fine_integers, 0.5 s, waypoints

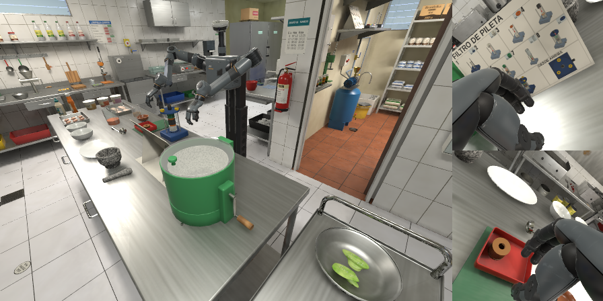R 576 -289 195, 0 0 -100, 99 -17 0, 40, tips 17 18 124, 26 75 125, 6 75 125, -13 40 67. L 575 252 195, 0 -1 -100, -98 -17 0, 40, tips 17 -19 123, 26 -75 125, 6 -75 124, -13 -40 66. Base. Camera 1234 1224 656, -60 -61 -51, -70 71 -3
57645,-28870,19530,-24000,-20198,-4,4041,1690,1844,12378,2613,7550,12500,560,7520,12518,-1309,4003,6665,57465,25166,19515,24008,-20163,44,4019,1734,-1867,12329,2613,-7539,12468,560,-7532,12432,-1307,-3979,6622,0,0,0

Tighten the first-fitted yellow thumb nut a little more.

done
